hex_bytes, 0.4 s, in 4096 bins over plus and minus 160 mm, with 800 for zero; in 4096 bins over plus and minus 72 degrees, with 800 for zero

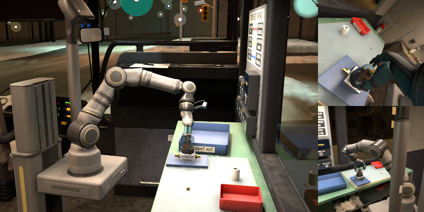R 120 448 1340, 0 100 0, -15 0 -99, 64, tips 13 1 105, 18 77 106, 3 78 105. Base. Camera 1424, 0 22 97, 100 0 0

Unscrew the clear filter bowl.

7FE7FE8457FF80181D6798048547FE7FF7CC7FF8007DA7F4800800800
